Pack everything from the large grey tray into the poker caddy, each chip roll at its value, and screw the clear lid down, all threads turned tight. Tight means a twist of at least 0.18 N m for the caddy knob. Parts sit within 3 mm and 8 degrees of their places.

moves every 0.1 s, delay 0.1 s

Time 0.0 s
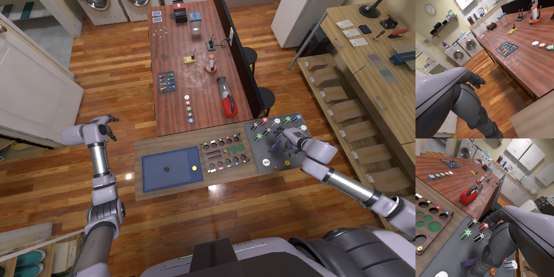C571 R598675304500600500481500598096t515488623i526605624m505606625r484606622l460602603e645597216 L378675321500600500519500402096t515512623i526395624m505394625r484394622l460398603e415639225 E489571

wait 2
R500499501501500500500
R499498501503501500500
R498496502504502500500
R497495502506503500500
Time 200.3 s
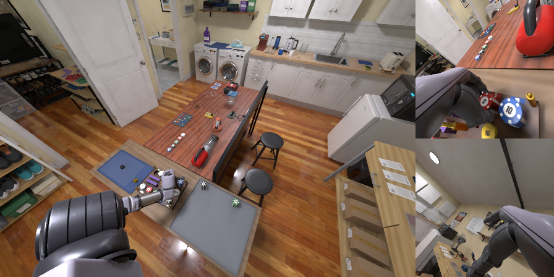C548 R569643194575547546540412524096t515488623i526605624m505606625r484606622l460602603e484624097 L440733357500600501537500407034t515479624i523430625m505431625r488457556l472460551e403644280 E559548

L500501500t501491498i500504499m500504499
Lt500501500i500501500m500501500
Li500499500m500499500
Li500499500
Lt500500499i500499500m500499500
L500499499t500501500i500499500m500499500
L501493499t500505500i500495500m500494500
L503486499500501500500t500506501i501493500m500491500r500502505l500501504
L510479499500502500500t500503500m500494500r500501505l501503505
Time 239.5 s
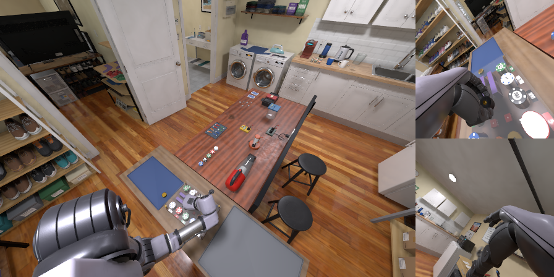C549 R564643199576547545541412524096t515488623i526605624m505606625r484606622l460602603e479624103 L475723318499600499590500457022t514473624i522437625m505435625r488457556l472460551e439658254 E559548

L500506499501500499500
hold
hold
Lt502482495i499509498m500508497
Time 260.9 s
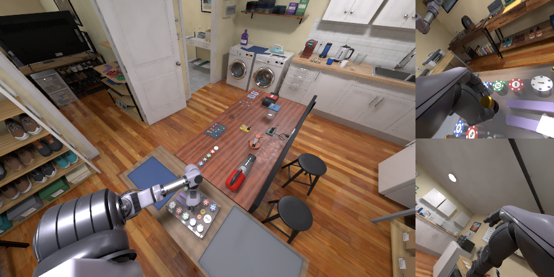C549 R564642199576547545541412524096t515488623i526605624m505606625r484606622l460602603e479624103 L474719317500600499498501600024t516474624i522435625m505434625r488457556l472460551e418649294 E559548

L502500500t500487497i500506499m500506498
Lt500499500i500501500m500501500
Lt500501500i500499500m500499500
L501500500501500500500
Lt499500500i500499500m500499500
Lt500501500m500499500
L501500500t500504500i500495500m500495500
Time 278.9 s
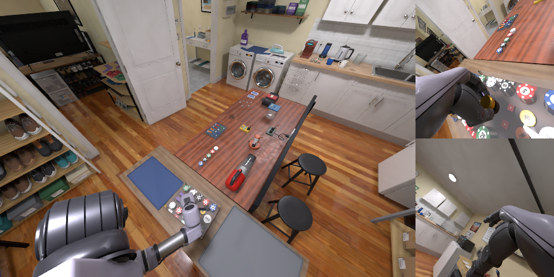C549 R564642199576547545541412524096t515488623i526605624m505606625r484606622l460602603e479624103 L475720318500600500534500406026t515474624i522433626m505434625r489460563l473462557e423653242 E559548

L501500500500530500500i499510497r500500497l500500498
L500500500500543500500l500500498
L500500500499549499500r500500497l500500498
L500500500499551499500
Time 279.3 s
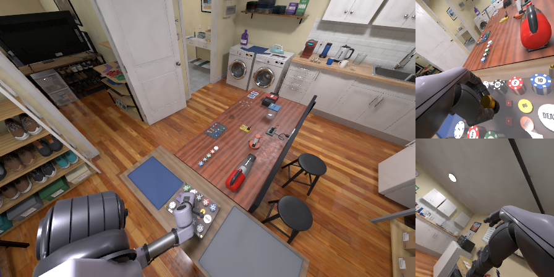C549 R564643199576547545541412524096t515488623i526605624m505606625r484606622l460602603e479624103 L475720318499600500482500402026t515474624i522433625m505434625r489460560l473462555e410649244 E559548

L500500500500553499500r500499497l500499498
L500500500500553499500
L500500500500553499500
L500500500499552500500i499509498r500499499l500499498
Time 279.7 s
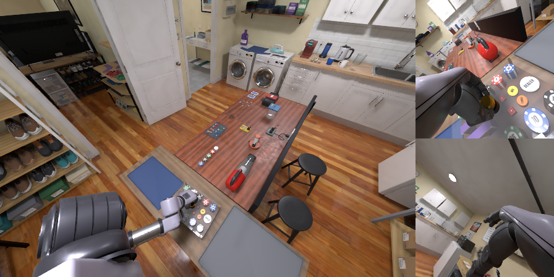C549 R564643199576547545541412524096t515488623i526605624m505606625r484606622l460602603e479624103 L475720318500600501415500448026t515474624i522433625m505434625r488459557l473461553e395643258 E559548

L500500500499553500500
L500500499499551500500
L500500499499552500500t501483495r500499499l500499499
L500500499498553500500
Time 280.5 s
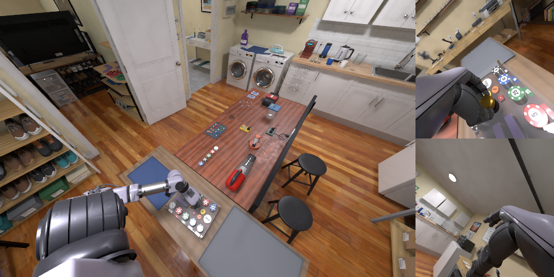C549 R564643199576547545541412524096t515488623i526605624m505606625r484606622l460602603e479624103 L475720317501600501432500573026t515474624i522433626m505434625r488457556l472460551e399639296 E559548

L500500499499552501500
L500500500499547501500
L500500500499537502500
L500500500499522502500
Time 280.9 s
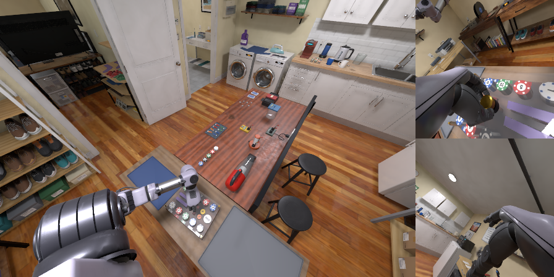C549 R564642199576547545541412524096t515488623i526605624m505606625r484606622l460602603e479624104 L475720317501600500489500599026t515474624i522433626m505434625r488457556l472460551e416648295 E559548

hold
hold
hold
Lt500492498i500505499m500503499
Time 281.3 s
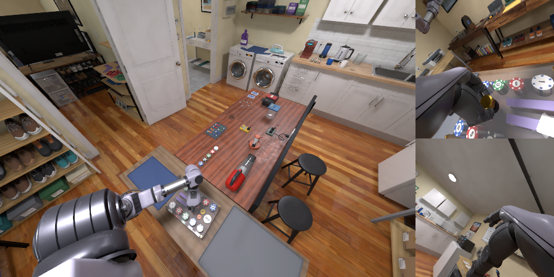C549 R564642199576547545541412524096t515488623i526605624m505606625r484606622l460602603e479624103 L475720317500600499497501600026t515475624i522433626m505434625r488457556l472460551e419650294 E559548

Lt501500500i500501500m500501500
Lt500501500i500499500m500499500
hold
L499500500t499500500i500499500m500499500
Lt500501500i500499500m500499500
Lt500505500i501495500m500494500
L500500500501498500500t500508500i501493500m500490500r500502505l500501504
L500500500501485500500t500506500m500492500r500501505l501503505
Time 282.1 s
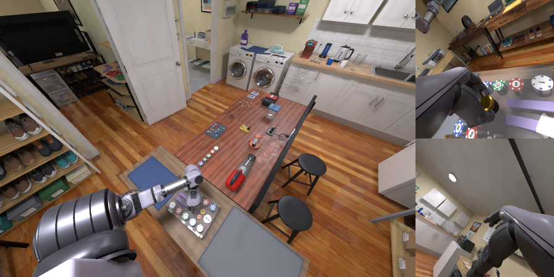C549 R564642199576547545541412524096t515488623i526605624m505606625r484606622l460602603e479624103 L475720317500600500496500600039t515481624i523427626m505427625r488458557l472460551e418650294 E559548

L500500500500470500500t500502500m500497500r500501505l501502506
L499500500500458500500r500501505l500501505
L500500500500451499500t500499500r500501505
L501500499500449499500l500500502
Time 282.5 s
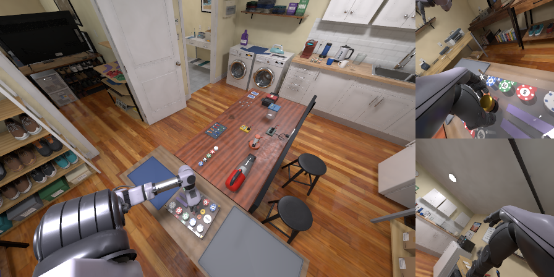C549 R564642199576547545541412524096t515488623i526605624m505606625r484606622l460602603e479624103 L475720317499600500447499585044t515483624i523424626m505424625r489460564l473462558e404642297 E559548

L501499500500447499500
L501500499500447499500
L500500499501446498500
L500500499501448498500
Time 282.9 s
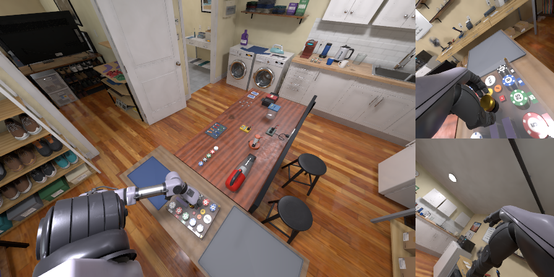C549 R564643199576547545541412524096t515488623i526605624m505606625r484606622l460602603e479624103 L475720317499600499403499526043t515482624i523424626m505424625r489460566l473462559e391636289 E559548

L501499499501448499500
L501499500501448499500
L501499499501447499500
L500500500501447500500
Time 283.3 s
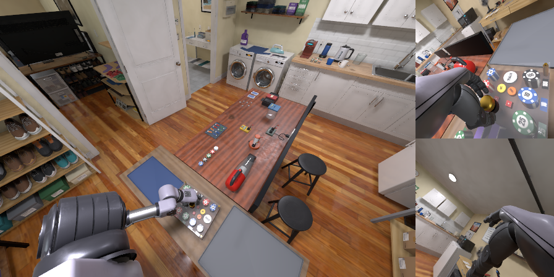C549 R564642199576547545541412524096t515488623i526605624m505606625r484606622l460602603e479624103 L475720318500600499411499455043t515482624i523424626m505424625r489460566l473462559e392641265 E559548

L501500500501447500500
L501500500502447500500
L501500500502448501500
L501500500501448501500
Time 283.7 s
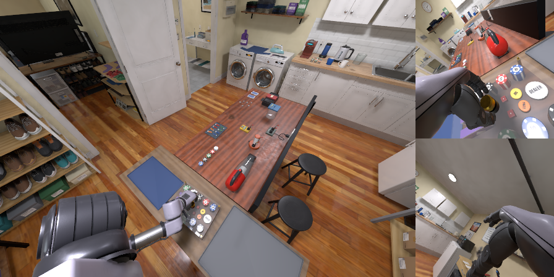C549 R564642199576547545541412524096t515488623i526605624m505606625r484606622l460602603e479624104 L475720318500600499464499407043t515482624i523424626m505424625r489460566l473462559e405647247 E559548

L501500500501448501500
L500500500501454501500
L500499500501462501500
L500499500501478501500
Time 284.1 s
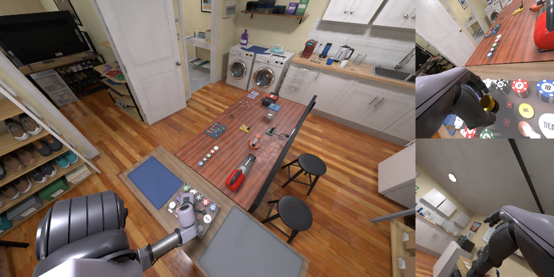C549 R564642199576547545541412524096t515488623i526605624m505606625r484606622l460602603e479624104 L475720318501600500527500404043t515482624i523424626m505424625r489460566l473462559e420652242 E559548

L501500500500490501500
hold
L501500500500500500500
hold
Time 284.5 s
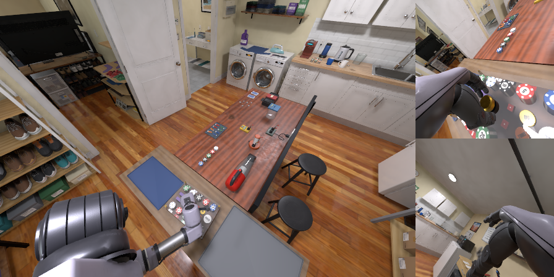C549 R564642199576547545541412524096t515488623i526605624m505606625r484606622l460602603e479624103 L475720318500600500535500406043t515482624i523424626m505424625r489460566l473462559e423653242 E559548

hold
Lt500498500i500503500m500502500
Lt500495500i499506500m500505500
Li499507500m500505500
Lt500496500i499507500m500505500
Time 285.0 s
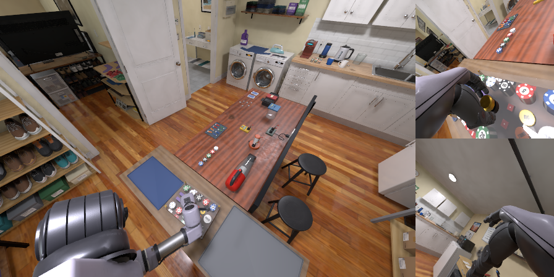C549 R564642199576547545541412524096t515488623i526605624m505606625r484606622l460602603e479624103 L475720318500600500535500406037t515480624i523428626m505427625r489460566l473462559e423653242 E559548

Lt500496500i499507499m500505500
Lt500496500i499507499m500505500
Lt500496500i500502500m500505500
Lt500501500m500505500
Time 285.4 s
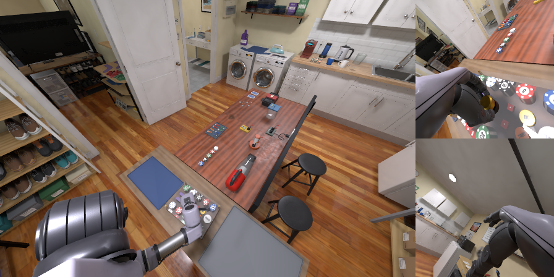C549 R564642199576547545541412524096t515488623i526605624m505606625r484606622l460602603e479624103 L475720318500600500535500406028t515477625i522433626m505434626r489460566l473462559e423653242 E559548

Lt500494499i500505499m500502499
Lt501487497i499508498m500505498r500500497l500500498
L500500500500502500500t501485496m500505497
L500500500500515500500t501488497r500500497l500500497
L500500500500530500500r500500497
L500500500500543500500l500500498
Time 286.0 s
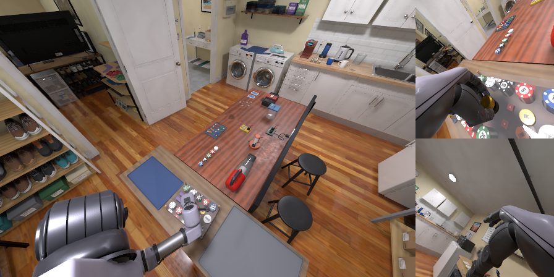C549 R564642199576547545541412524096t515488623i526605624m505606625r484606622l460602603e479624103 L475720318500600500522500403026t515475624i522434626m505434625r489460562l473462557e418652242 E559548

L500500500500549500500t501487497i499508497r500500497l500500498
L500500500500552499500t501485496i499509497m500506498r500499497l500500498
L500500500500552499500t502484496l500499498
L500500500500552499500t502483496i499510498m500507498r500499498l500499498
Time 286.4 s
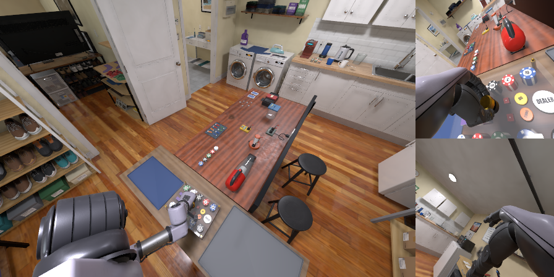C549 R564643199576547545541412524096t515488623i526605624m505606625r484606622l460602603e479624103 L475720318500600500455500411026t515475624i522434625m505434625r488459559l473462554e402646249 E559548

L500500500500552499500r500499498l500499498
L500500500499552500500l500499498
L500500500499552500500
L500500500499553500500
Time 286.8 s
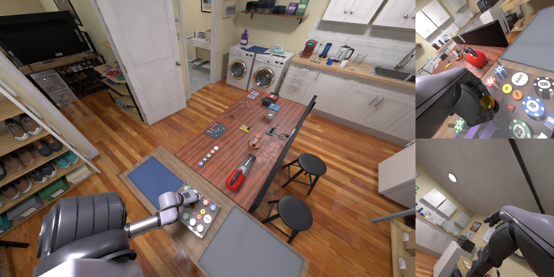C549 R564643199576547545541412524096t515488623i526605624m505606625r484606622l460602603e479624103 L475720317499600501404500472026t515475624i522434626m505435625r488458556l472461551e390640270 E559548

L500500500499553500500
L500500500499552500500
L500500500498552500500
L500500500498553500500
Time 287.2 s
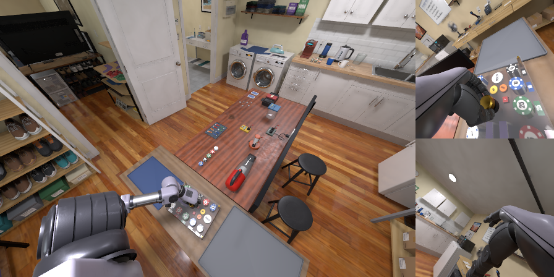C549 R564643199576547545541412524096t515488623i526605624m505606625r484606622l460602603e479624103 L475720317500600501406499535026t516475624i522434626m505435625r488458556l472461551e393636292 E559548

L500500500499553500500
L500500500499554500500
L500500500499551501500
L500500500499546501500
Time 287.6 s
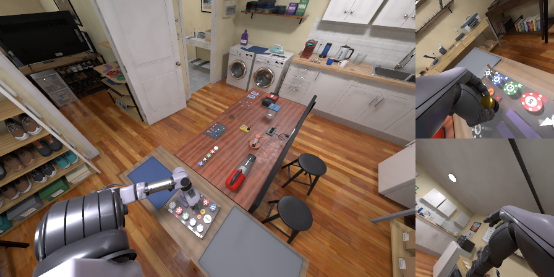C549 R564643199576547545541412524096t515488623i526605624m505606625r484606622l460602603e479624104 L475720317501600501455500589026t516475624i522434626m505435625r488458556l472461551e408644297 E559548

L500500500499537501500
L500500500499523501500
hold
L500500500500502501500t500483496i499510497m500506498r500499499l500499500
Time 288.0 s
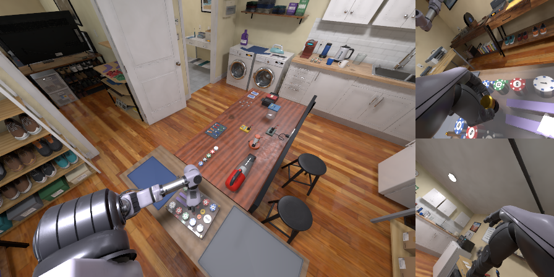C549 R564642199576547545541412524096t515488623i526605624m505606625r484606622l460602603e479624104 L475720317501600500497500600026t516475624i522434626m505435625r488458556l472461551e418649294 E559548

Lt499488498i499508498m500503499
Lt499491498i500506498m500502499
Lt500497499i500502499m500501499r500501501
Lt501500500i500499500m500501500l500501500
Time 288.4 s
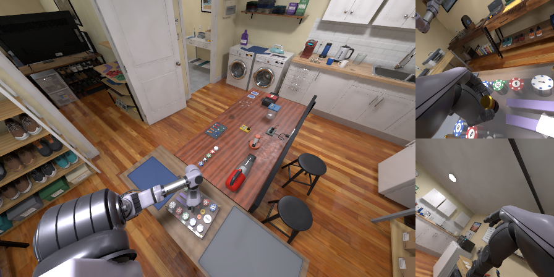C549 R564643199576547545541412524096t515488623i526605624m505606625r484606622l460602603e479624103 L475720317500600500497500600027t515476624i522434626m505434625r488457555l472460551e418650294 E559548

Lt501500500m500499500
Lt501500500i500499500
Lt500501500i500499500m500499500
Lt500503500i500497500m500497500
Lt500507500i501493500m500493500r500501503l500501502
L500500500500498500500i501492500m500492500r500501505l500501505
L500500500500485500500t499503500r500502506l500501505
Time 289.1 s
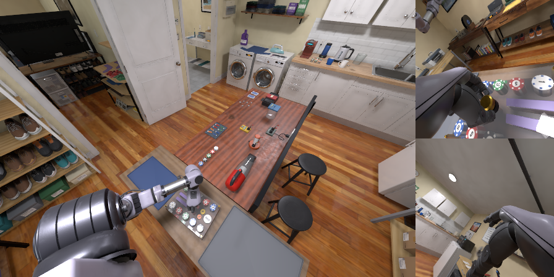C549 R564642199576547545541412524096t515488623i526605624m505606625r484606622l460602603e479624103 L475720317500600500497500600039t516482625i523427626m505428625r488459558l473461552e418650294 E559548

L500500500500470500500t499500500r500501505l500501505
L499500500500458500500r500501504l500501504
L500500499500451500500t500499500i500501500r500500503
L500500499500448499500l500500501
